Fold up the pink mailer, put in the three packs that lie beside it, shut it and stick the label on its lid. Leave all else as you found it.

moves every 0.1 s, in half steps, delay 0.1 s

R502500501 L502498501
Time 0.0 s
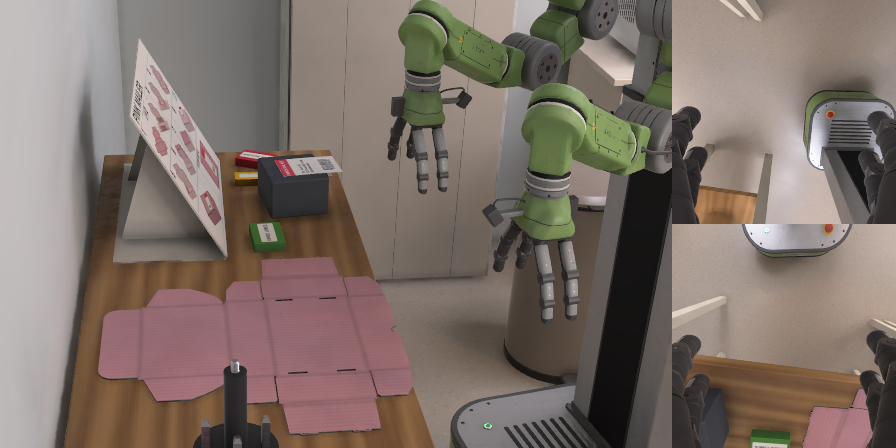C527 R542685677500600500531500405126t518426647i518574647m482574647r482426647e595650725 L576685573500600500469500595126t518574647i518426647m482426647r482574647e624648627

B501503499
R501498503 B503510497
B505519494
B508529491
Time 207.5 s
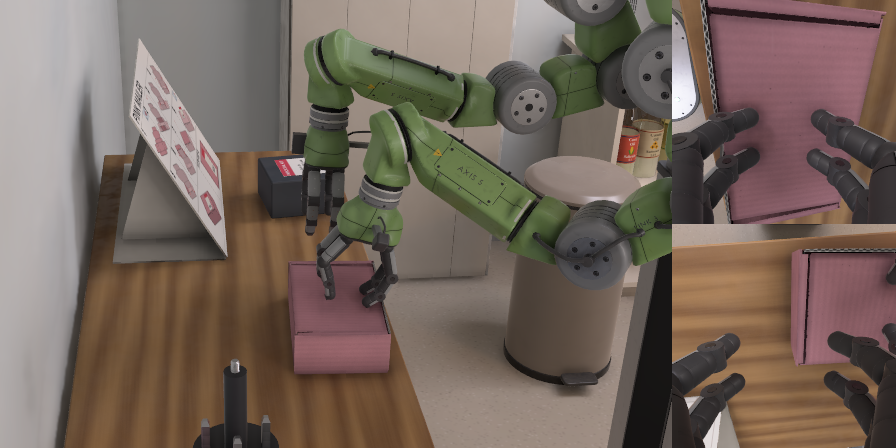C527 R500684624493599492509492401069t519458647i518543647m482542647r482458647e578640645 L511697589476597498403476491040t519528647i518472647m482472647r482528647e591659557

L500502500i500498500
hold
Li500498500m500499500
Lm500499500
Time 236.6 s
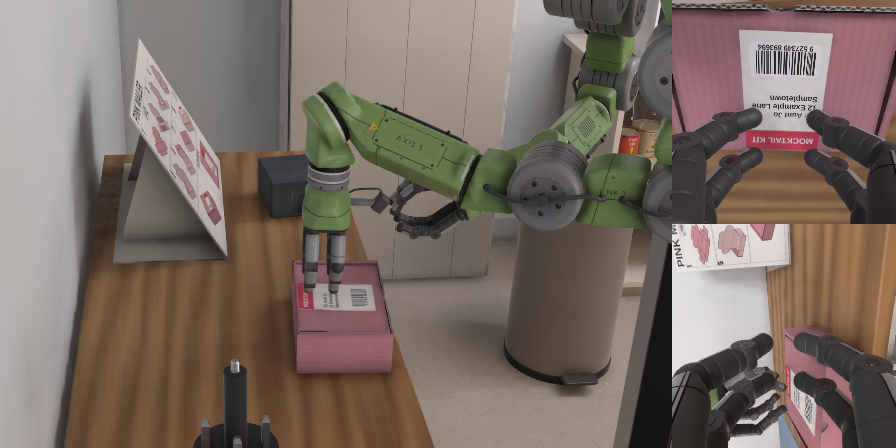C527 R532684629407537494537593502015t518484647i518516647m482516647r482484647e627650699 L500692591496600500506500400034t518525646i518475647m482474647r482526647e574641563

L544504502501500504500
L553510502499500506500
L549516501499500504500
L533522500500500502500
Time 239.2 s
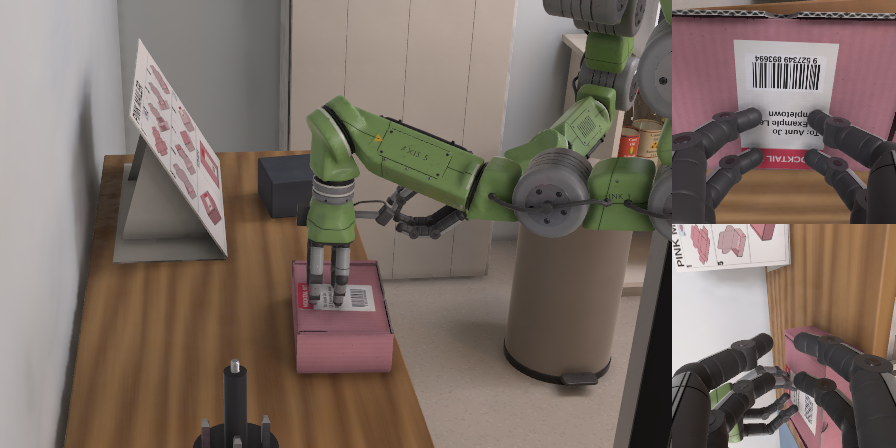C527 R532684629407537494537593502015t518484647i518516647m482516647r482484647e627650699 L502698591495600500506500400034t518526646i518475647m482475646r482526646e576643563

L505516497500500498500
L503518496i500499500
L503518496499500496500
L503518496499500494500t500500501i500499501
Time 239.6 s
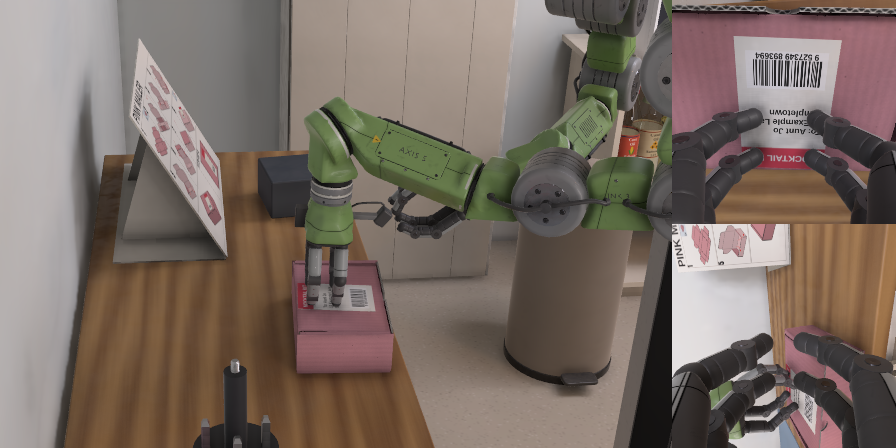C527 R532684629407537494537593502015t518484647i518516647m482516647r482484647e627650699 L502698591496600500506500400034t518525646i518475646m482475646r482525646e575643563

L503518496501500494500i500499501m500500501
L505518497501500494500r500500501
hold
hold
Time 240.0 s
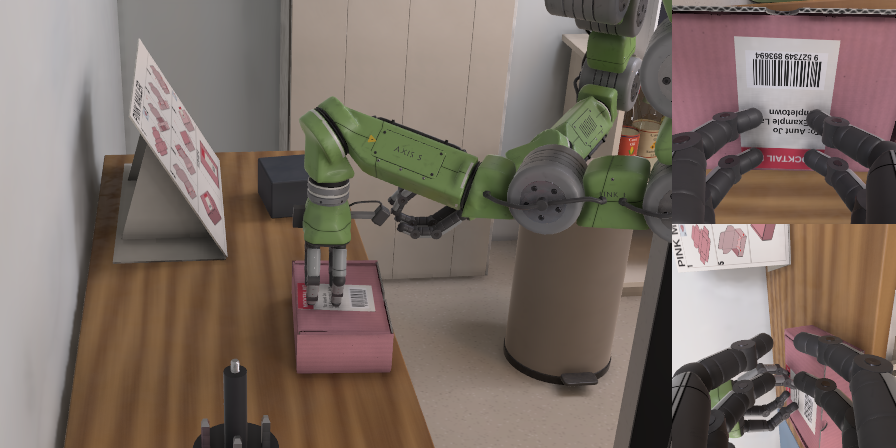C527 R532684629407537494537593502015t518484647i518516647m482516647r482484647e627650699 L501698591498600500506500400034t518525647i518475646m482475646r482525646e574643563

L505510497t500504500i500495501m500497501r500503502
L505498497500500500500t500511500i500488501m500490501r500510502
L507478495500500502500t500512500i500485500m500487501r500514502
L510452488499500506500t500507500i500489500r500515501
L517428473500500510500i500497499m500496500r500505499
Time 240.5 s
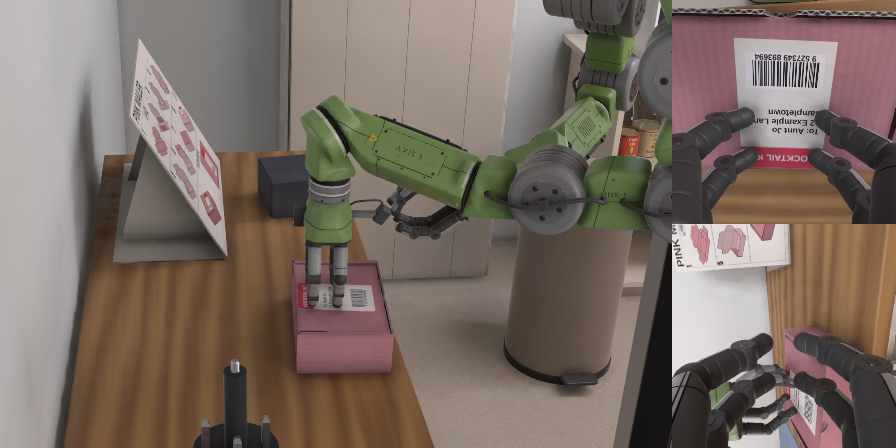C527 R532684629407537494537593502015t518484647i518516647m482516647r482484647e627650699 L502696591498600500506500400052t518534647i518466647m482468647r482532648e575642563

L525420454500500512500i500502500m500500499r500499499
L529420432500500512500
L530428416498500510500i500502500m500501500
L529442408499500506500m500501500
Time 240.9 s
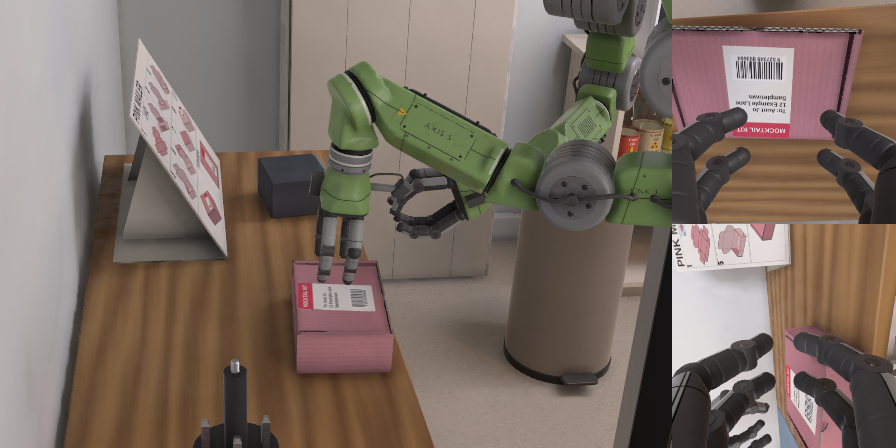C527 R532684629407537494537593502015t518484647i518516647m482516647r482484647e627650699 L506680582489599500506501400057t518536647i518463647m482464646r482537647e584638558

L525456411499500504500
R500500500 L518474428
L512486449
L505494472
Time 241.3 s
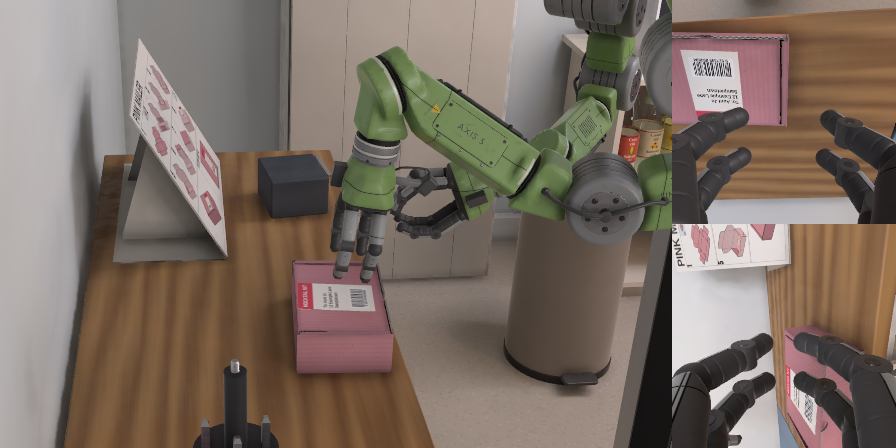C527 R532684629407537494537593502015t518484647i518516647m482516647r482484647e627650699 L511671564484599500506501400056t518536647i518464647m482465647r482536647e590641553

hold
hold
hold
hold
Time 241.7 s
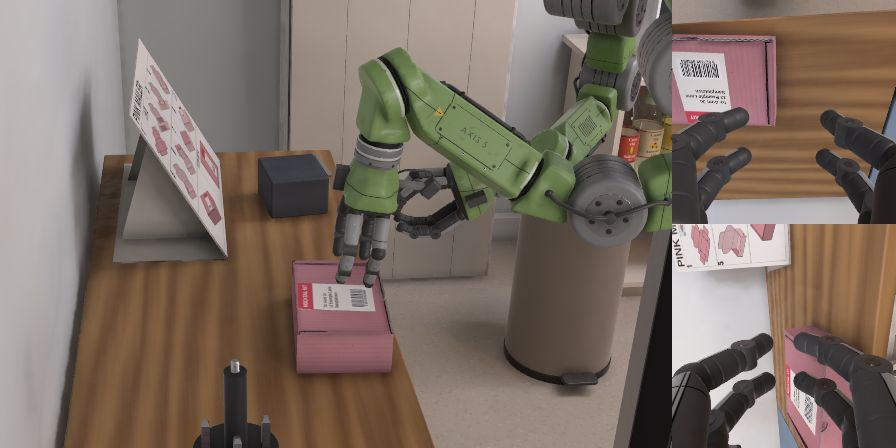C527 R532684629407537494537593502015t518484647i518516647m482516647r482484647e627650699 L511670561485599500506501400056t518536647i518464647m482465646r482536647e590641553

R503474505t500497500i500503500m500503500r500497500
R506448511t500492500i500508500m500508500r500492500
R508438514t500487500i500513500m500514500r500486500
R506444513t500483500i500517500m500517500r500483500
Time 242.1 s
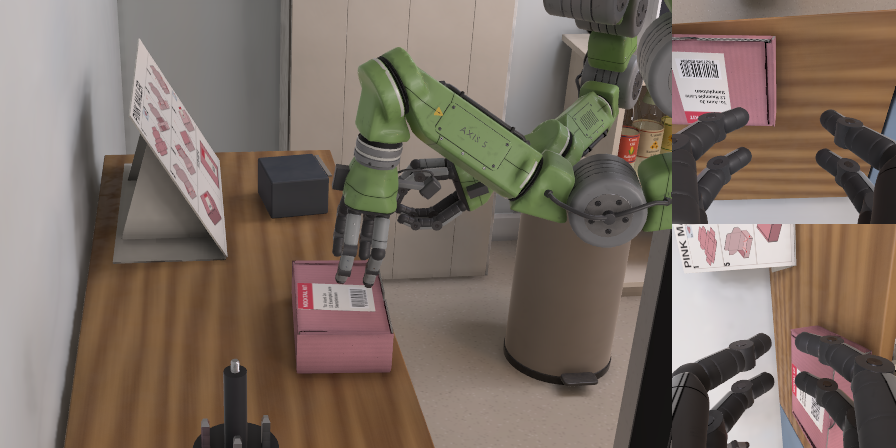C527 R532679630407537494537593502021t518482647i518518647m482518647r482482647e629649700 L511670561485599500506500400056t518536647i518464647m482465646r482536647e590641553

R503464507
Rm500508500
hold
hold
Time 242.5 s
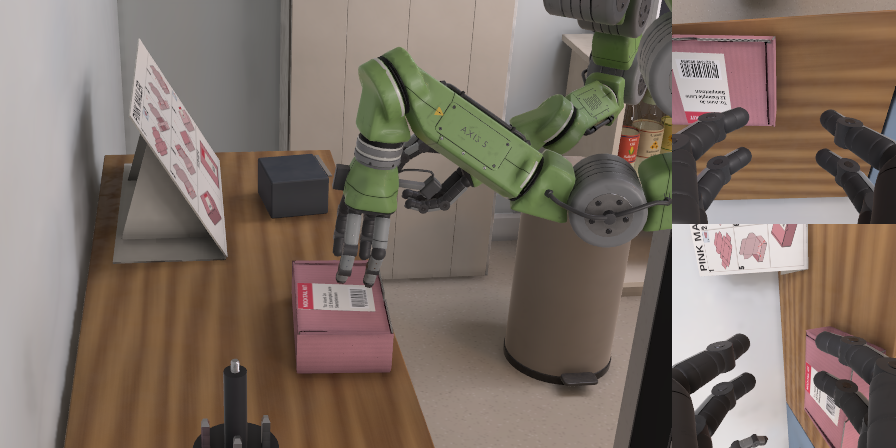C527 R533671632408538494538593502053t518465647i518534647m482534647r482466647e631647701 L511670561485599499506500400056t518536647i518464647m482465646r482536647e590641553

Rr500499500
hold
hold
hold
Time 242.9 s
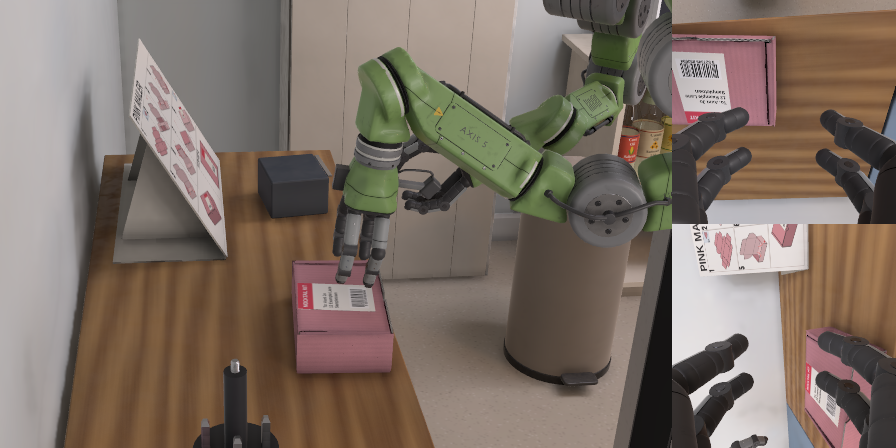C527 R533671632407537494537593502054t518465647i518535647m482535647r482465647e631647701 L511670561485599499506500400056t518536647i518464647m482465646r482536647e590641553

hold
hold
hold
hold
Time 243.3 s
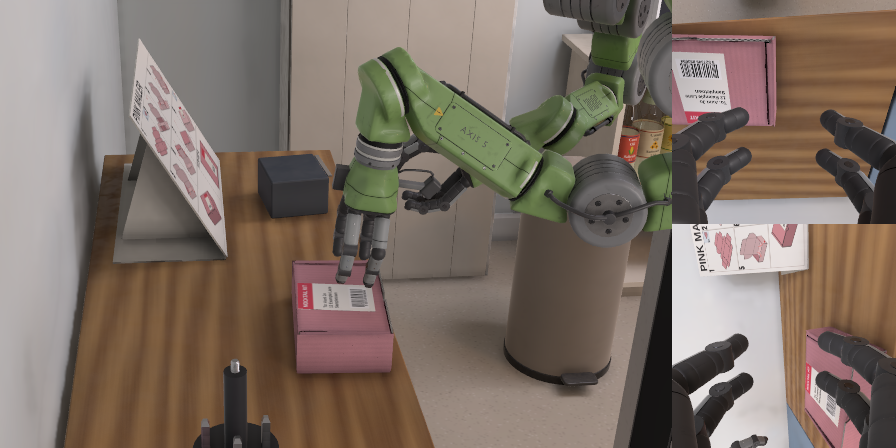C527 R533671632407537494537593502054t518465647i518535647m482535647r482465647e631647701 L511670561485599499506500400056t518536647i518464647m482465646r482536647e590641553

done
